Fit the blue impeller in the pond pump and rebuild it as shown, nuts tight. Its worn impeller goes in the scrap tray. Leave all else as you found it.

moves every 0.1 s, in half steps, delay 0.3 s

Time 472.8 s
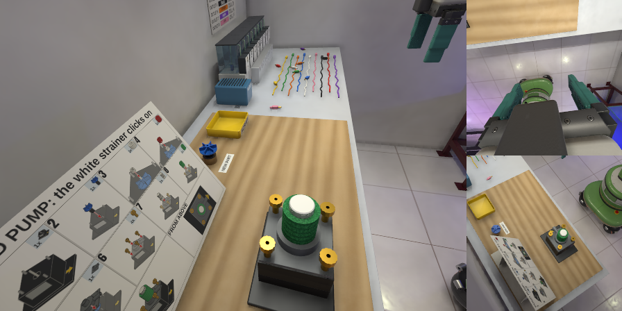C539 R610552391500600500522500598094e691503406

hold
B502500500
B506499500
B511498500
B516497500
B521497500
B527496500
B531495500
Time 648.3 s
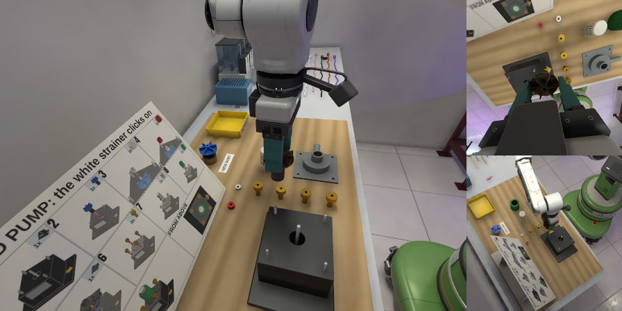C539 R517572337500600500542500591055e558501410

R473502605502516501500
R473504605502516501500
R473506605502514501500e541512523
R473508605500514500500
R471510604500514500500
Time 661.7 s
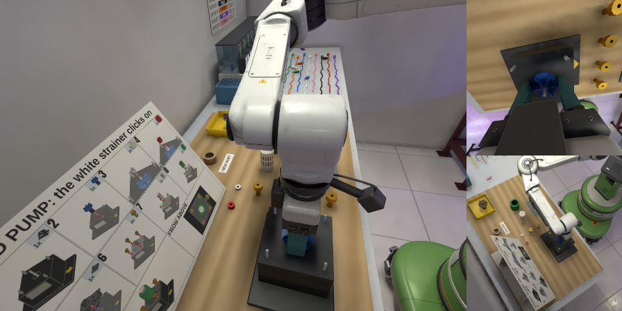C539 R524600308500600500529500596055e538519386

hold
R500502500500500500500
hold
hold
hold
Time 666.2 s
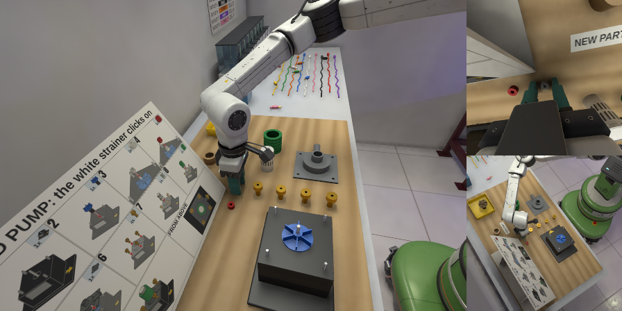C539 R497622361500600500529500596031e557529406

hold
hold
hold
hold
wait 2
R500498500500500500494
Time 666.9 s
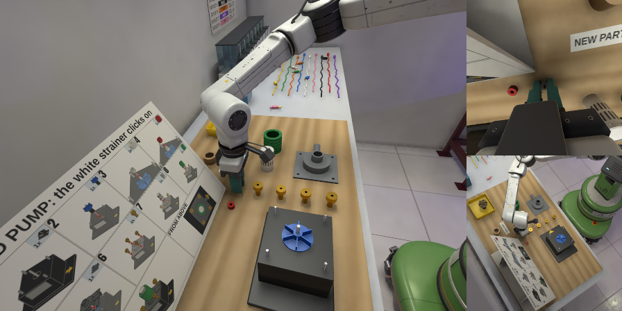C539 R497622361500600500529500596015e557529406

hold
hold
R500500500
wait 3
R500492500
R501480498
R505452491
R511428483
R519414464
R528412446
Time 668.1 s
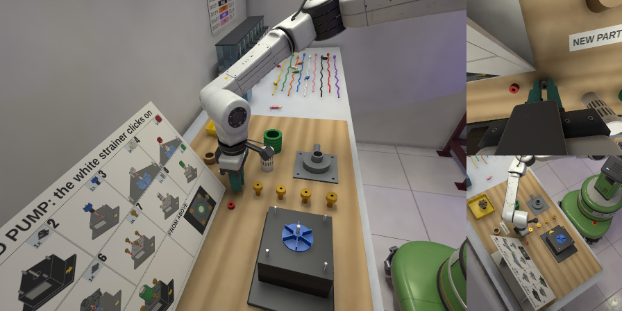C539 R497617360500600500529500596015e557526407

R538420431
R543432422e481468487
R547444415
R547450411
R548456407
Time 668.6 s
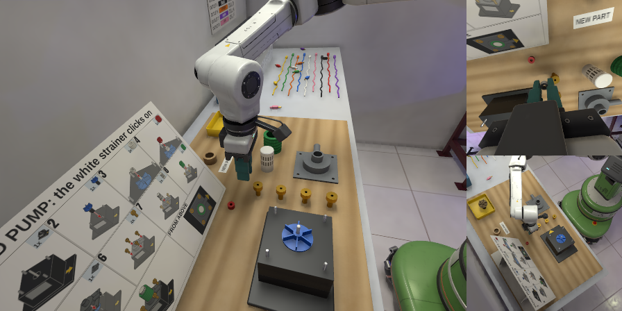C539 R505597346500600500529500596015e555514407

R551462406
R551472404
R551482406
R544498420
R532512439
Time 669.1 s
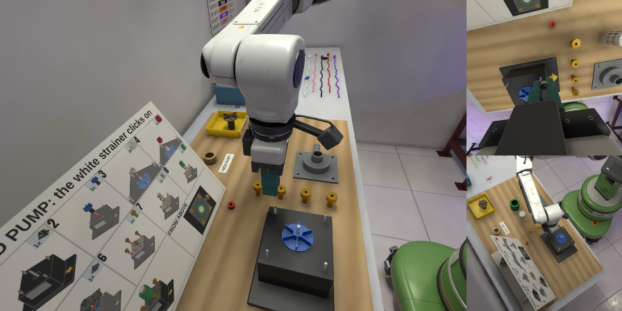C539 R518586321500600500529500596015e545508397

R518518468
R506516489
hold
R500502500
hold
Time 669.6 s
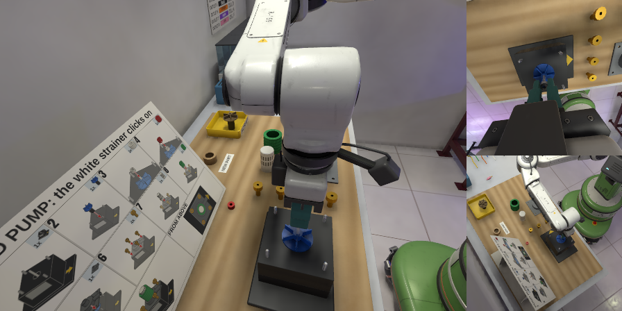C539 R525588308500600500529500596015e538510387

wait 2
R500504500
R500510500
R500514500
R500516500
R502516501
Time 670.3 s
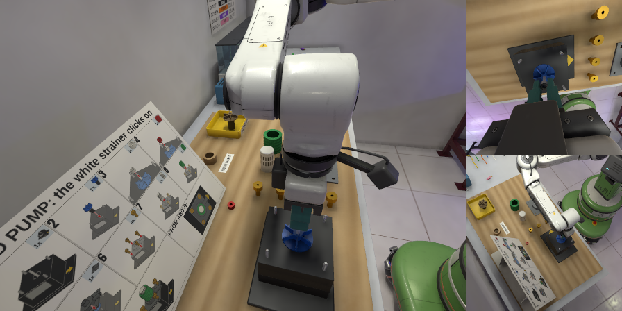C539 R524589308500600500529500596015e538511387

R502512501
R500508500
hold
hold
hold
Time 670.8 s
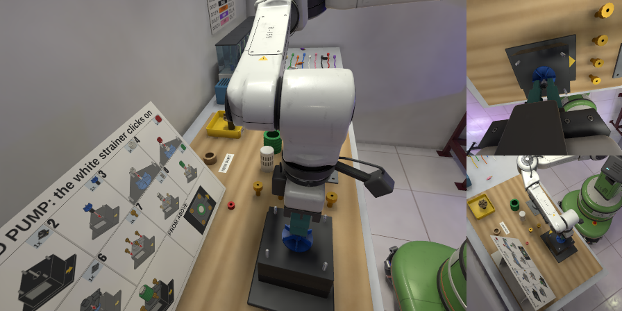C539 R525593308500600500529500596015e538513387

R500506500
R500514500
R500518500
R500516500
R500510500
hold
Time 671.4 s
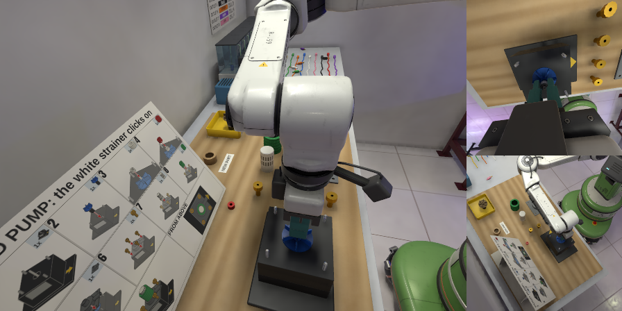C539 R524595308500600500529500596015e538515387

hold
R500500500500500500516
hold
hold
hold
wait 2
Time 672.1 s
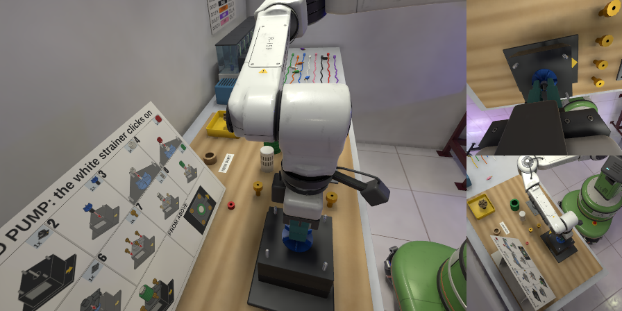C539 R524596308500600500529500596019e538516386

hold
hold
R500474500
R499452504500500500503e504480508
R485450518
R468466537
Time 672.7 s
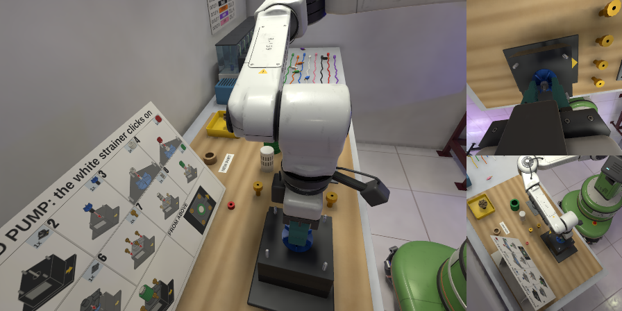C539 R524596308500600500529500596031e538516386

R449486558
R436504573
R429520579
R430530577
R434540576
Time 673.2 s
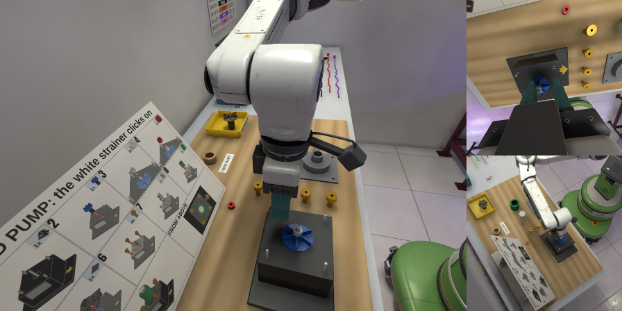C539 R515588319500600500529500596034e543510395

R438550573
R442562566
R447570558
R462578542
R476578525
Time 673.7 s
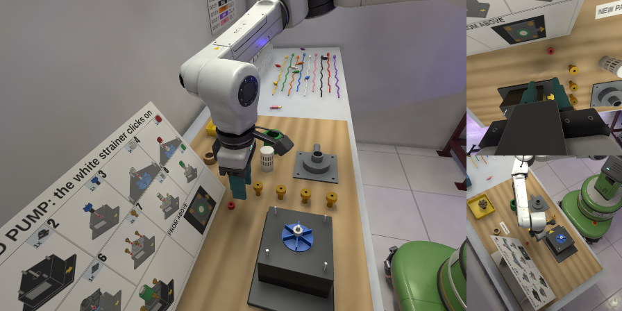C539 R497600339501600500529500596034e548517400

R490558511
R497532503
hold
hold
hold
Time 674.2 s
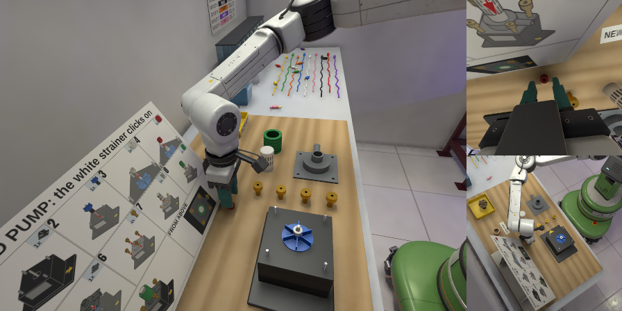C539 R492616346501600500529500596034e548526398

R500500500
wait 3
R502510501
R502520501
R503526499
R501524498
R500516500
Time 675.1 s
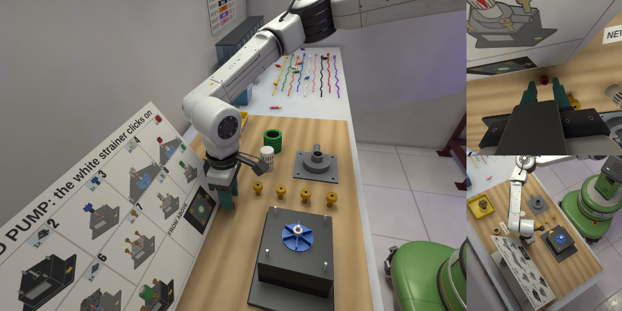C539 R492618345500600500529500596034e548528397

hold
hold
R500500500500500500477
hold
hold
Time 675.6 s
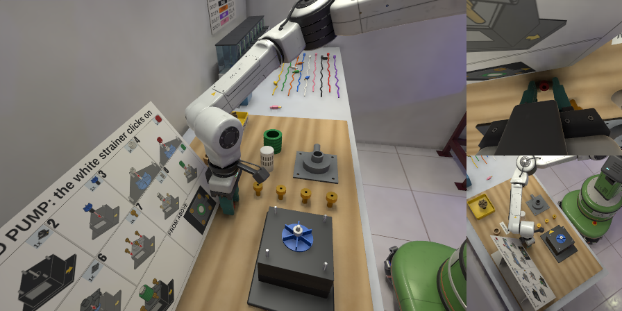C539 R492622345500600500529500596034e548530396

hold
hold
hold
hold
hold
R500498500500500500492
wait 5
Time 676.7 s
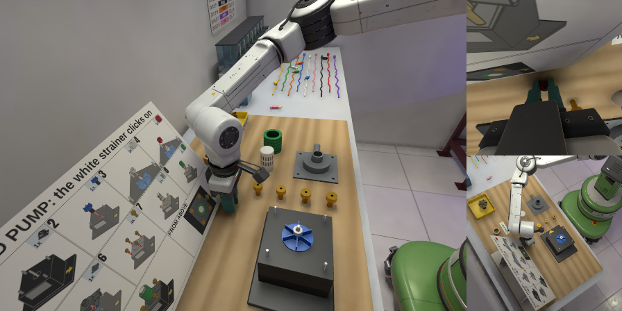C539 R492622345500600500529500596018e548530396

R501492498
R503480499
R506450494
R514422486e501460515
R528408470e501452515
R542410453
R553416440
R560426432
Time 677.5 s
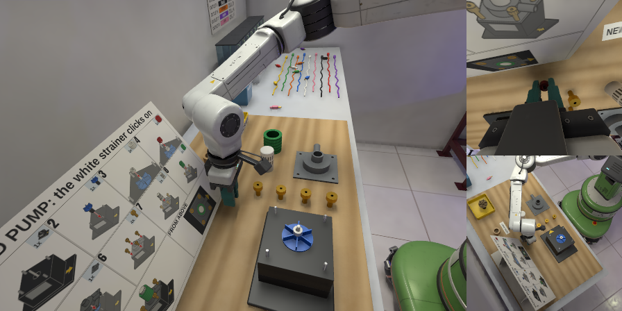C539 R493612344500600500529500596018e548524398

R567438426
R569448421
R572458417
R572468417
R563488431
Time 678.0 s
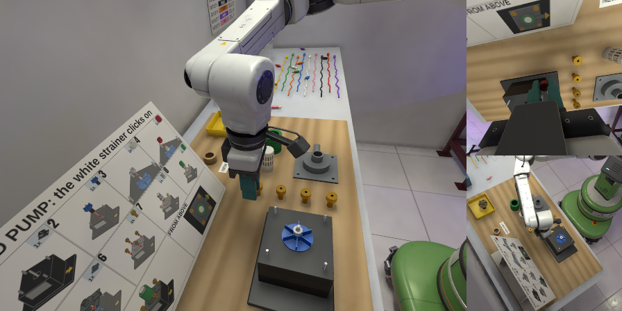C539 R509591326500600500529500596018e544511397

R546506449
R525516471
R510514489
R503508499
hold
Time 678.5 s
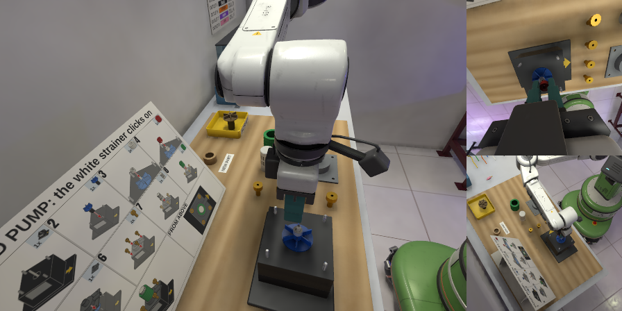C539 R524587309500600500529500596018e538510387

hold
R498500499
hold
R500504500
R502510501
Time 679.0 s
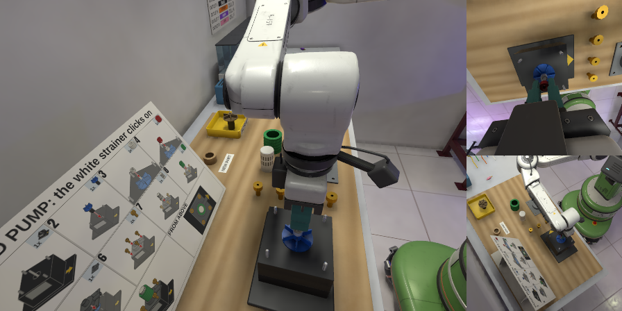C539 R524588308500600500529500596018e538511387

R500516500
R500520500e501520498
R500520500
R502518501
R500514500
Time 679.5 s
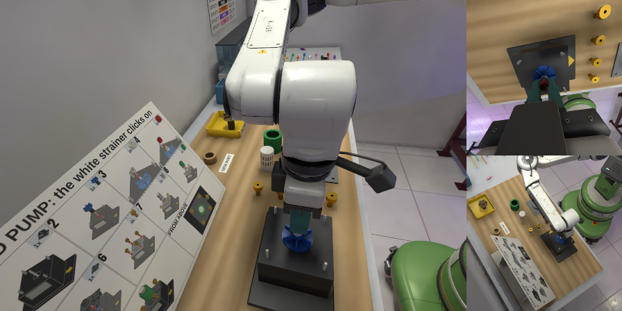C539 R524591308500600500529500596018e538513387

hold
hold
R500500500500500500516
hold
hold
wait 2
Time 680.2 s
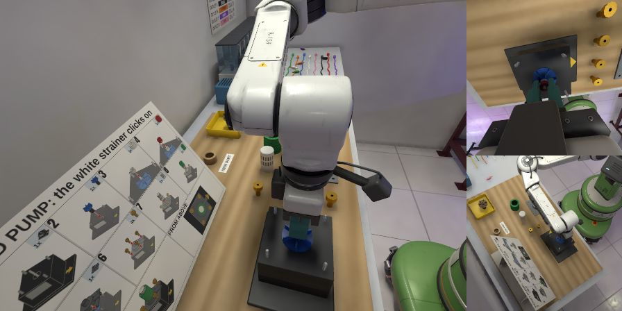C539 R524594308500600500529500596018e538515387

hold
hold
hold
R500484500
R503468503500500500514
R509462522
